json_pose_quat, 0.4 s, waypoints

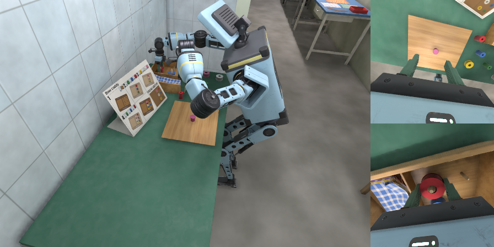R 695 -244 52, 0 2 -100, -1 -100 -2, 54. L 382 286 283, 0 1 -100, 1 -100 -1, 65. Base. Camera 182 1233 912, 14 -72 -68, -97 -22 3
{"right": {"position": [0.695, -0.244, 0.052], "rotation": [0.008, -1.000, 0.004, 0.002], "gripper": 0.054}, "left": {"position": [0.382, 0.286, 0.283], "rotation": [0.003, -1.000, -0.006, -0.002], "gripper": 0.065}, "base": [0.000, 0.000, 0.000]}

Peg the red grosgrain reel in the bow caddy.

{"right": {"position": [0.695, -0.244, 0.030], "gripper": 0.049}}
